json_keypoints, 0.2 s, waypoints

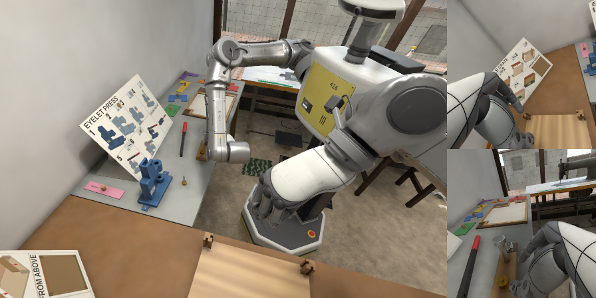R 515 -90 91, 49 -49 -72, -71 -71 1, 19, tips 14 26 134, 16 76 135, 7 47 80, -11 43 71. L 548 394 387, 0 0 -100, -100 0 0, 22, tips 14 -24 134, 16 -78 135, 7 -47 80, -11 -43 72. Base. Camera 714 541 712, -27 -67 -69, -95 31 7
{"right": {"points": [456.3, -30.7, 177.7, 528.6, -76.1, 91.1, 500.9, -103.9, 91.5], "thumb": [14.5, 25.8, 134.2], "index": [16.4, 75.6, 135.2], "middle": [6.9, 47.0, 80.3], "ring": [-10.6, 43.3, 71.4]}, "left": {"points": [547.8, 393.7, 507.1, 526.6, 393.6, 387.2, 568.5, 393.6, 387.1], "thumb": [14.2, -23.9, 134.2], "index": [16.0, -77.6, 135.1], "middle": [6.9, -46.5, 79.9], "ring": [-10.7, -43.4, 71.5]}, "base": [0.0, 0.0, 0.000]}

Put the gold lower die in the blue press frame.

{"right": {"points": [464.7, -33.9, 161.7, 536.2, -83.4, 76.7, 506.9, -109.9, 76.6], "thumb": [14.6, 25.2, 134.4], "index": [16.7, 75.0, 135.5], "middle": [6.8, 46.8, 80.8], "ring": [-10.6, 43.3, 72.1]}, "left": {"points": [547.6, 393.6, 507.3, 526.1, 393.5, 387.3, 568.6, 393.5, 387.2], "thumb": [14.4, -23.7, 134.7], "index": [15.5, -77.4, 135.4], "middle": [6.8, -46.7, 79.6], "ring": [-10.7, -43.4, 71.6]}, "base": [0.1, 0.1, 0.001]}
